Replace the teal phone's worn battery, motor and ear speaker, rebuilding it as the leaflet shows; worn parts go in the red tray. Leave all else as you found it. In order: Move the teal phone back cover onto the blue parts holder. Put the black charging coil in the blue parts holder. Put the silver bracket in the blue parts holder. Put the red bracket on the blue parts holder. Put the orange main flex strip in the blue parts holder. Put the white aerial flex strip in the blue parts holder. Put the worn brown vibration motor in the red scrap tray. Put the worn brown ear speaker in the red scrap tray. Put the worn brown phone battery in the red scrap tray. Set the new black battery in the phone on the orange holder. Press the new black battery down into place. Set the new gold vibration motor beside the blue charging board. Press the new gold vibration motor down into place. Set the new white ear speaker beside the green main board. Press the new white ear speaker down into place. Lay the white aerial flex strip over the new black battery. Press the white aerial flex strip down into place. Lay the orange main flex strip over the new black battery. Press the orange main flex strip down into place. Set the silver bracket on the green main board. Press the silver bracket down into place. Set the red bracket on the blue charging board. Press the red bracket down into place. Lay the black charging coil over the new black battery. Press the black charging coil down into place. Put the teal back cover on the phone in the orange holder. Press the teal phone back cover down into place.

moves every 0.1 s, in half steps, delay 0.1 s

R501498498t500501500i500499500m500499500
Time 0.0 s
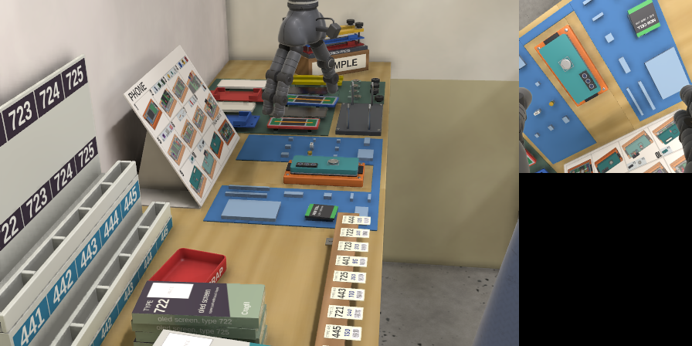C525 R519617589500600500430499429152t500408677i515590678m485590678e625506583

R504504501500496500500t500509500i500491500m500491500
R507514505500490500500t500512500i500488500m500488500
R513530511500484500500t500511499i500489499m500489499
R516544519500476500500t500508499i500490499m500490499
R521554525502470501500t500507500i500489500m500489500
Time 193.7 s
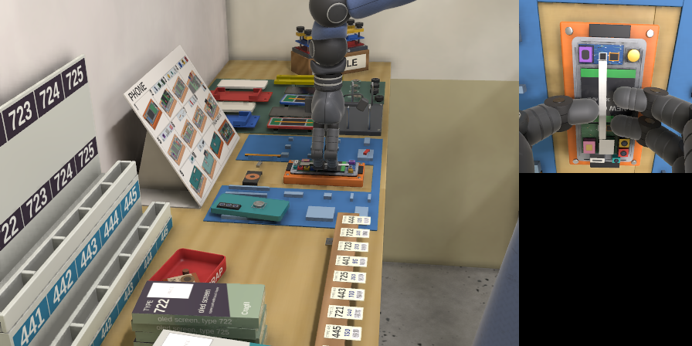C525 R533662604500600499479499402012t500482659i515517660m485516660e634541599

hold
hold
hold
hold
R500492496t500499500i500501500m500501500
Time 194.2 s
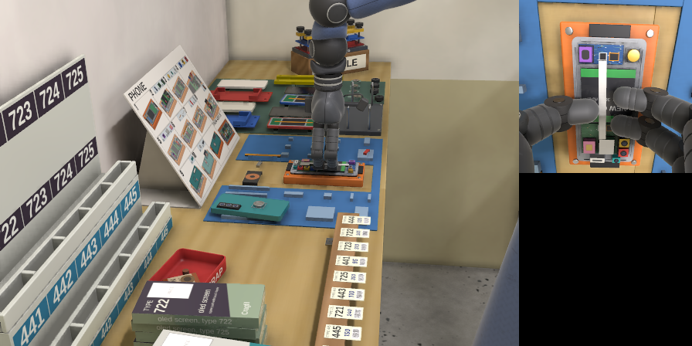C525 R533662604500600499479499402012t500482659i515517660m485516660e634541599

R499486491497500501500t500496500i500504500m500504500
R499486485490500503500t500495500i500505500m500505500
R499492480484500503500
R497494480484500503500
R496496482486500503500
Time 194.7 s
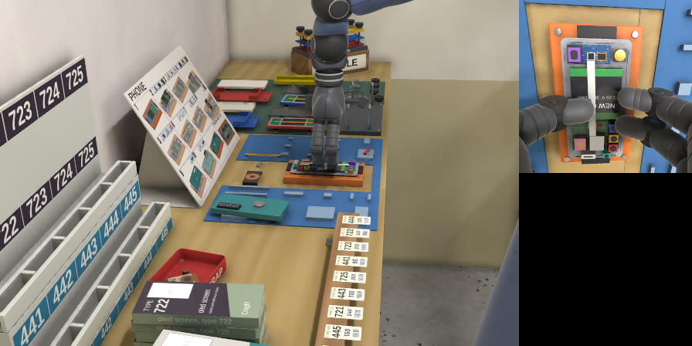C525 R532660600498599490479490403021t500477658i515521660m485521660e637542600

R499500487
R500504494497500501500
R500504496
R501502498
R501500498
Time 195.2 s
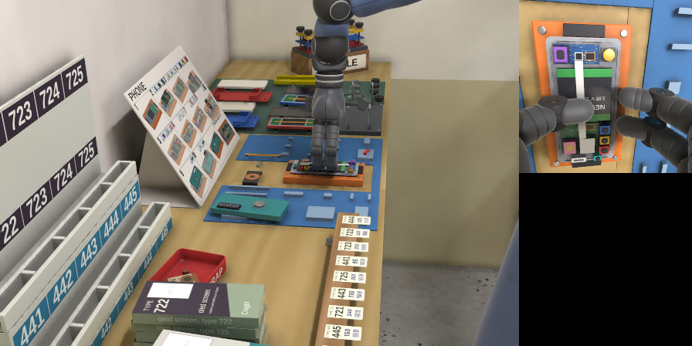C525 R532661598497599486480486403021t500477658i515522660m485521660e638544600

hold
R501498496
R504498495500502500500
R506498496t500499501
R505498498500502500500
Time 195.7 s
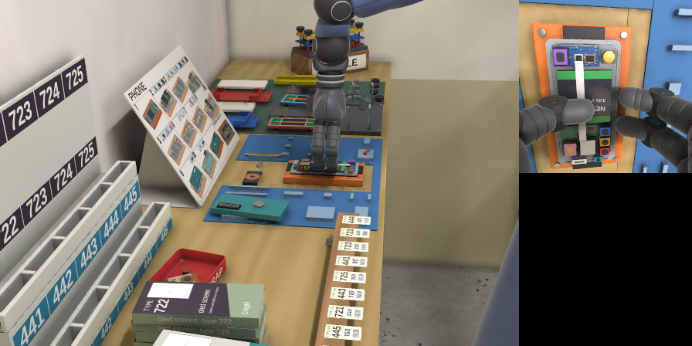C525 R532661598496599486479486403021t500477658i515522660m485521660e639544600

R505498498
R506498496500502500500
hold
hold
hold
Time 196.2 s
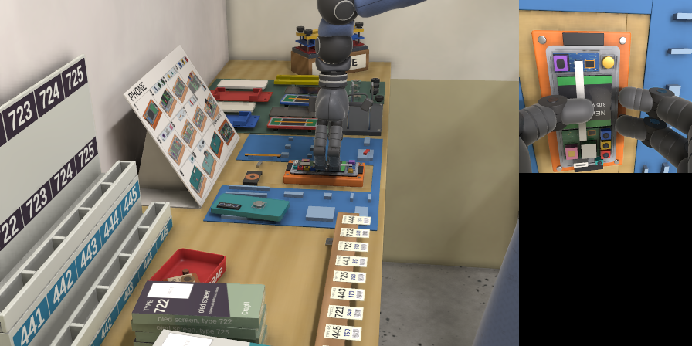C525 R533661598496599486478486404022t500477658i515522660m485521660e640544600

R501506498e496502500
R500514500t500499501
R500518500
R501522498498500499500t500497504
R501526498
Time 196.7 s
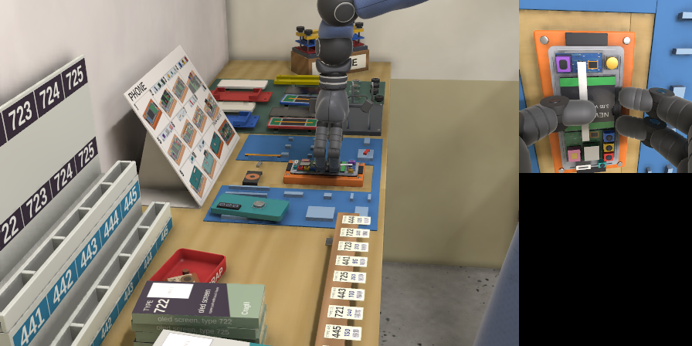C525 R534662599496599487477487404018t500480654i515522660m485521660e639544600

R501530496t500494507
hold
R500526494t500491510
R498520493t500490511
R499514491t500489512
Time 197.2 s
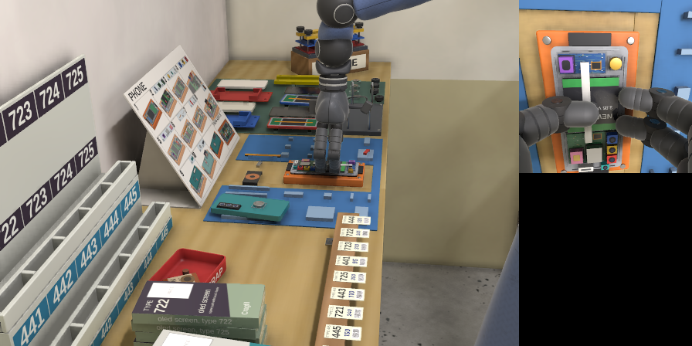C525 R534663599497599488477488403017t500482653i515522660m485521660e638544600

R499508491t500488512
R499504491t500487512
R498500493t500487511
R500498494t500487510
R501500496t500488508
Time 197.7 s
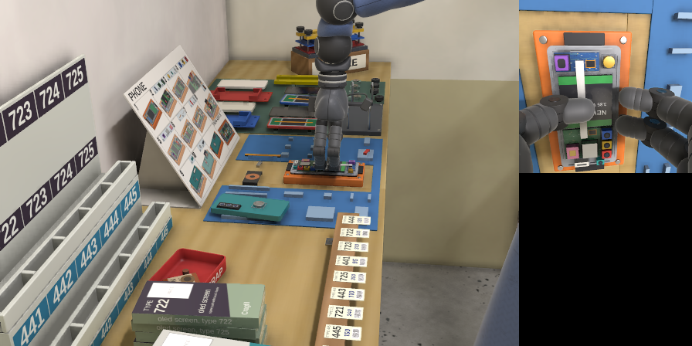C525 R533661598497599487477487404022t500477661i515522660m485521660e639544600

Rt500489506
R504504500t500490505
R505504498t500490504
R505506498t500491503
Rt500492502
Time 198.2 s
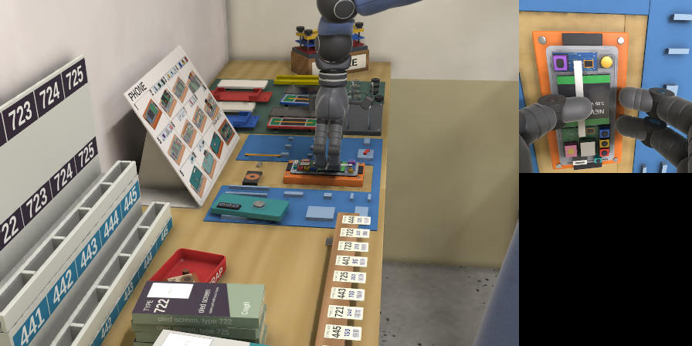C525 R534660598497599487478486403025t500474661i515522660m485521660e640543600

Rt500493502
Rt500494502
R503502499t500502500i500496500m500496500
R503496499t500502498i500499500m500499500
R501490498t500505496i500498499m500498499
R497482497t500507496i500497499m500497499
R497480497i500497499m500497499e497490497
